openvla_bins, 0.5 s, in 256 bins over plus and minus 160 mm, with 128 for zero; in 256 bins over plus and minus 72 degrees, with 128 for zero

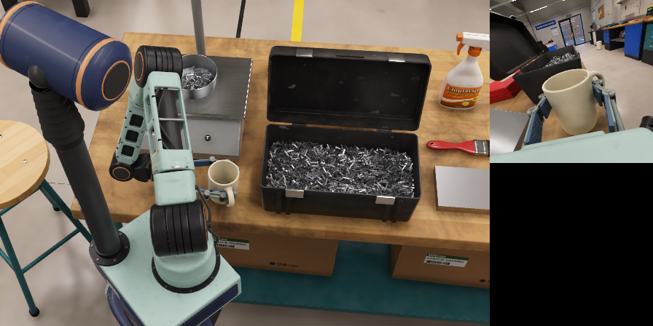R -34 48 1700, 99 16 7, -9 81 -58, 73. Camera 2282, -2 -59 -81

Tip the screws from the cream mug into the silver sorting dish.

130 140 144 128 133 125 117
